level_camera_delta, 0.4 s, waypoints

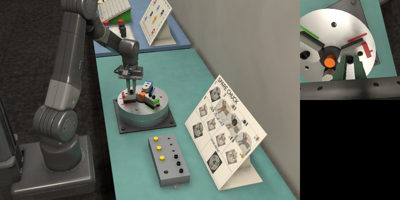R -93 897 1330, 0 100 1, -99 0 12, 15. Base. Camera 1051, 0 59 81, 100 0 0

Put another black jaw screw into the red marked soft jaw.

R500501500500500499515 B500500500
